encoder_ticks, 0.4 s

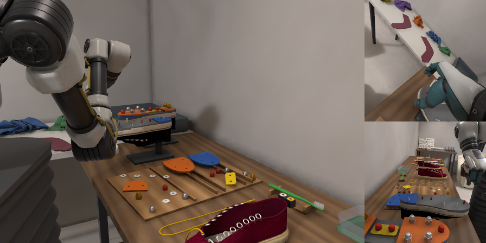R joints 36 6 111 35 -112 -21, 518 -176 207, -2 4 -100, 74 68 1, 75, tips 15 2 124, 24 92 125, 6 92 125, -10 40 66, -22 39 60. Torso joints 339. Base. Camera -520 -368 418, 97 -10 -24, -10 -99 -1
2455,2118,3308,2444,773,1805,75,15,2,124,24,92,125,6,92,125,-10,40,66,-22,39,60,339,0,0,2048

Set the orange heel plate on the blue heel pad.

2217,2266,3544,2444,877,2018,75,15,2,124,24,92,125,6,93,125,-10,40,66,-21,39,60,339,0,0,2048
